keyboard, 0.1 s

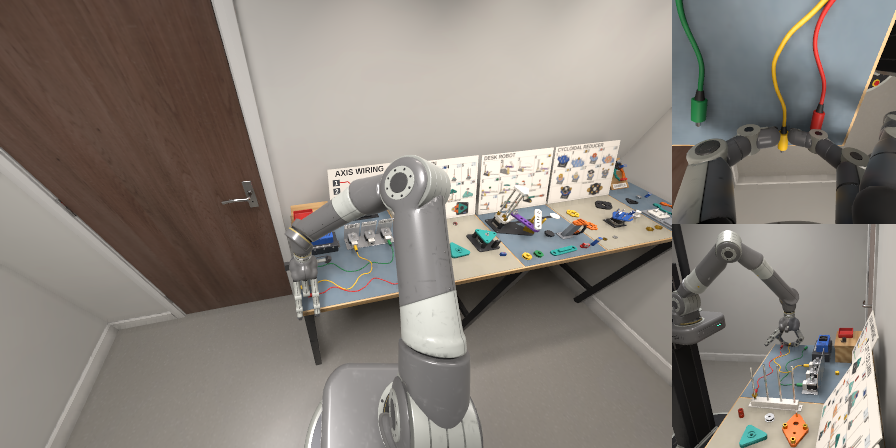R -123 796 450, -5 99 -9, 22 -8 -97, 8, tips 0 -17 158, 30 125 157, 0 14 161, -30 125 157. Camera 1654, 0 71 71, 100 0 0

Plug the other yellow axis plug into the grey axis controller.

> x8 thumb 0 1 -1 index 0 -2 1 middle 0 -2 -1 ring 0 -3 3
